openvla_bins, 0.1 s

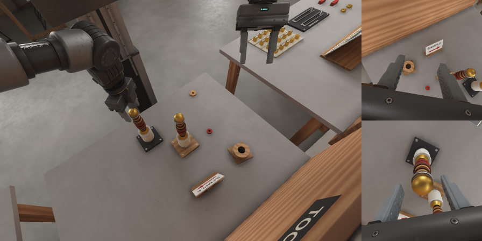R -180 -35 635, 11 51 85, 27 -84 47, 62. L 196 -160 447, 0 97 25, -99 -4 16, 55. Base. Camera 756, -11 -51 -85

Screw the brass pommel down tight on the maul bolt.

122 128 112 128 128 128 145 128 128 128 128 128 128 128 128 128 128
